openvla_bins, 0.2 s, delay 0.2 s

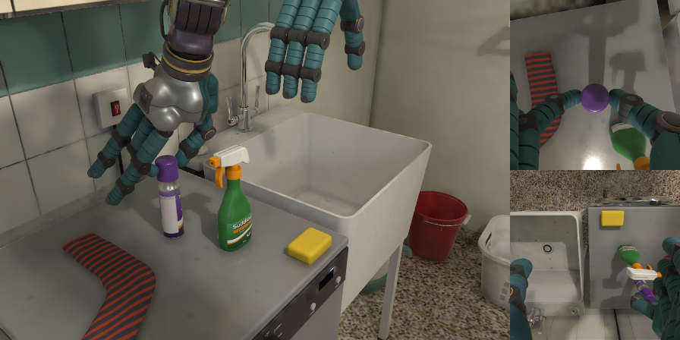R 133 -190 858, 1 89 46, -62 36 -69, 202, tips 0 -119 232, 37 116 235, 0 116 235, -37 116 235. L -180 -17 935, -27 67 69, 75 -30 59, 39, tips 0 35 231, 37 -135 228, 0 -32 234, -37 -135 228. Camera 591, -1 -89 -46

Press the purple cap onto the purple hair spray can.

128 128 128 128 128 128 255 128 128 128 128 128 128 128 128 128 128 128 128 128 133 130 128 128 128 31 128 127 128 128 128 128 128 129 127 128 128 128
